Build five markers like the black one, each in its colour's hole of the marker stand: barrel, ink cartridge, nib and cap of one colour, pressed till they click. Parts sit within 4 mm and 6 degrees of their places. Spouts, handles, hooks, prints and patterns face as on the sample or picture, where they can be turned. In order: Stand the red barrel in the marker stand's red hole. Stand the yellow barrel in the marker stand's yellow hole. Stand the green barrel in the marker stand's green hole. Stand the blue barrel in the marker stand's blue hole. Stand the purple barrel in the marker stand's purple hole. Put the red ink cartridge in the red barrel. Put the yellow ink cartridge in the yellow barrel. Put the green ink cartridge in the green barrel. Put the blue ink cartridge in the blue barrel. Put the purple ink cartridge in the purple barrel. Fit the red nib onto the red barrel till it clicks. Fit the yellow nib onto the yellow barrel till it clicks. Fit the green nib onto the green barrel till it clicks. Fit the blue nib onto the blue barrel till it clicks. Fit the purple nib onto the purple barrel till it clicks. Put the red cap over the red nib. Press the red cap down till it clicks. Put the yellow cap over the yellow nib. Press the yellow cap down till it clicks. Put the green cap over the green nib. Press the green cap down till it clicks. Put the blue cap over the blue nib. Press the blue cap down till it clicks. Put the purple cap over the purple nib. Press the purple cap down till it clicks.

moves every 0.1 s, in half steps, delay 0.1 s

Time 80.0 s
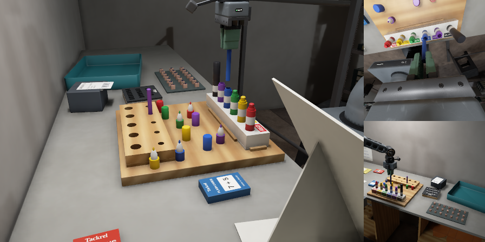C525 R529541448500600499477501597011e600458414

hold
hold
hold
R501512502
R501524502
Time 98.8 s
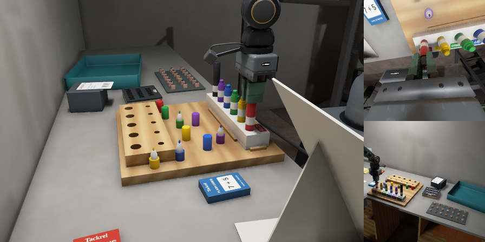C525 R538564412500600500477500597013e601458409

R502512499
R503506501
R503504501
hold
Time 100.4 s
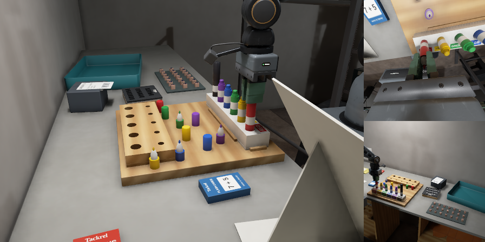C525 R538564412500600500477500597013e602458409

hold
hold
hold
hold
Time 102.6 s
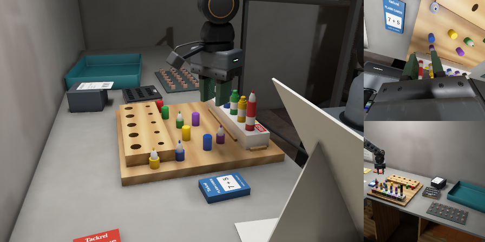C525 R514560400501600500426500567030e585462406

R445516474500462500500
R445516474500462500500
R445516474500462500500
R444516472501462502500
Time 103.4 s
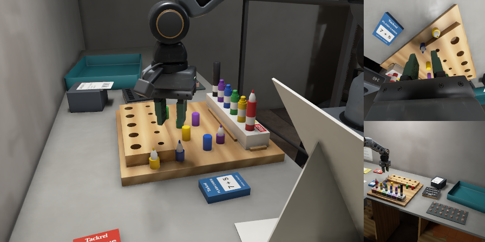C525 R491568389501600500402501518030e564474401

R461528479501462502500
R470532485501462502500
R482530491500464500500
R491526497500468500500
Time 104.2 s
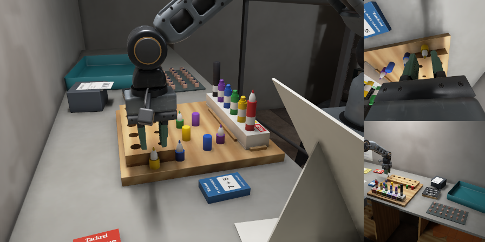C525 R482577385501600499403501477030e554483398

hold
hold
R502512499
R503524501
R503536501
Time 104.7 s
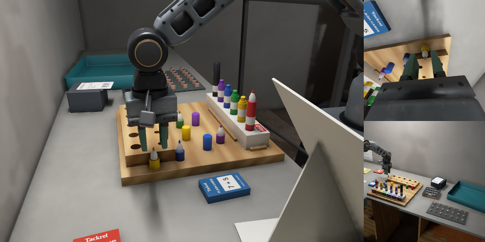C525 R483580385501600500403501477030e553484398

R500538500
R500532500
R500522500
R500510500
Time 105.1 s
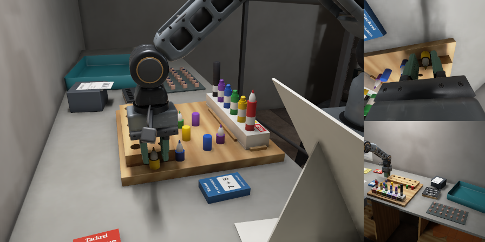C525 R483586385501600500403501477030e551487398

hold
hold
R500500500
R500500500500500500470
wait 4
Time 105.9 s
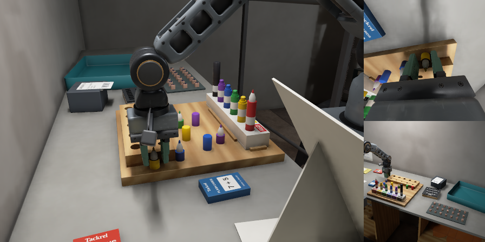C525 R483587385501600500403501477029e550487397

hold
hold
hold
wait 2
R500482500500502500500
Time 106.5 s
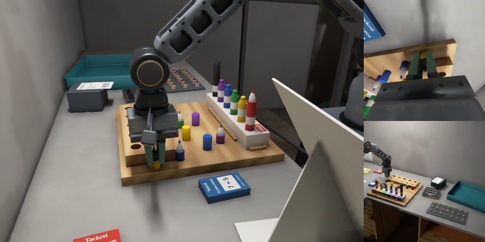C525 R483587385501600500403501477013e550487397

R501458502500508500500
R503428503500518500500
R509412508500526500500
R531412523500534500500
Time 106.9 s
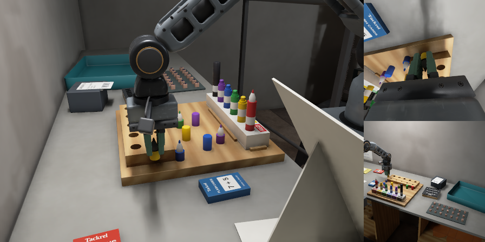C525 R483577385501600500401501485013e555481399

R554424541500540500500
R573444554500540500500
R581460560499540498500
R585470565499540498500
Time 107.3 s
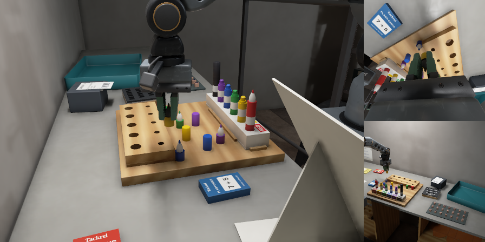C525 R492563392500600500400500509013e566472402

R587474566499542498500
R589476565501542497500
R587478566502540499500
R587478566502540499500
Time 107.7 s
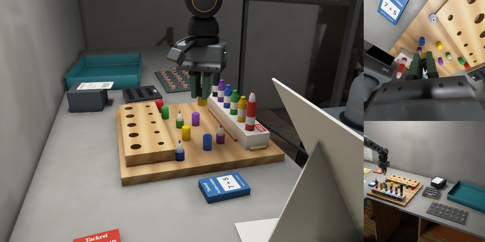C525 R510557405500600499407501538013e583462408

R587478564499540498500
R578484558499538498500
R565492550501536497500
R542506532502528499500
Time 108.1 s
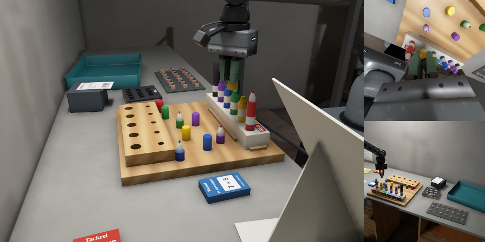C525 R528553418500600499422501562013e599458410

R520518515502516499500
R506516504
R501506502499502498500
hold
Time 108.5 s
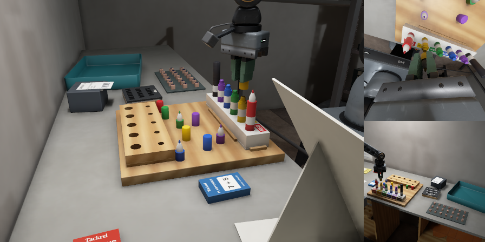C525 R533555422501600500431500572013e603457410

R500500500
hold
hold
R500508500
R500518500
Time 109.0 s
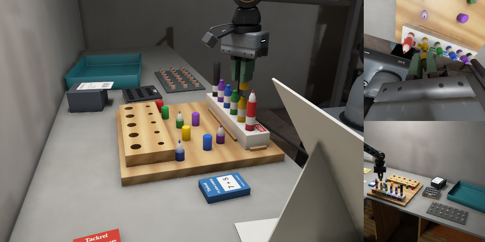C525 R534555422501600499431501573013e603457410

R500528500
R498532501
R500530500
R500524500
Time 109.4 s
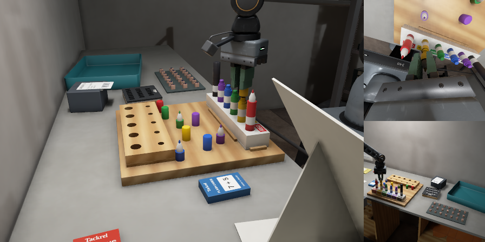C525 R533560422501600499431501573013e599458411

R500522500
R500522500
R500518500
R502522499
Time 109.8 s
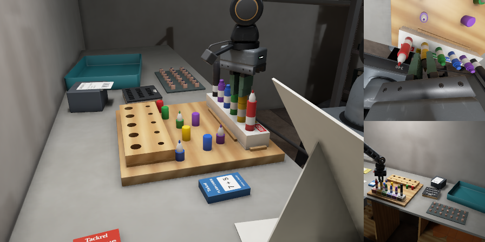C525 R533564422501600500431501573013e596458411

hold
hold
R502512499
R502506499
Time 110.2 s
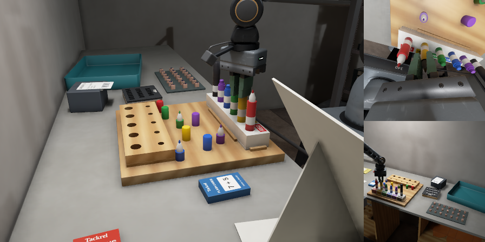C525 R533564422501600500431501573013e596458411

R502504499
hold
hold
R500500500500500500500
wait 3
R500500500500500500517
hold
hold
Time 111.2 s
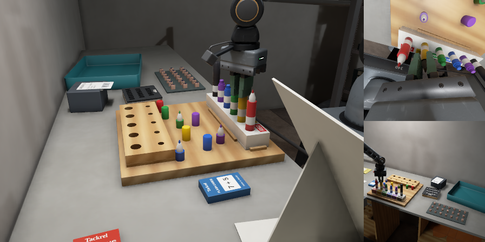C525 R533564422501600500431500572013e597458411

hold
hold
hold
hold
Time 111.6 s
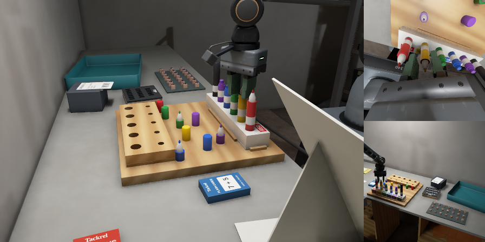C525 R533564422501600500431500572030e597458411

hold
R500484500
R500466500
R498444501500504500500
R494432502500510500500
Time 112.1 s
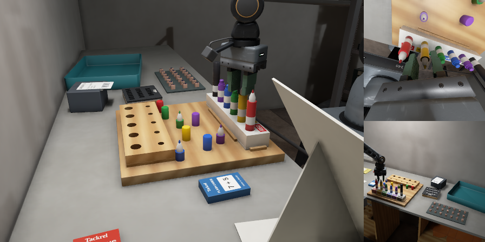C525 R533561422501600500431500572030e599458411

R473446509500516500500
R453476518500520500500
R430516525499524498500
R419542529500526500500
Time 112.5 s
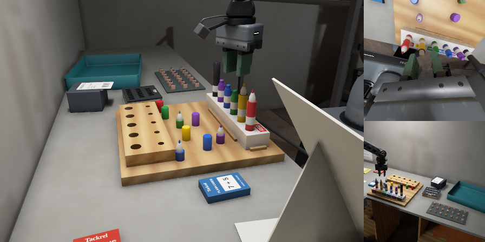C525 R527551425501600500440500580030e596459412

R413558531500528500500
R414562533501528502500
R416564532501528502500
R419562529501526502500
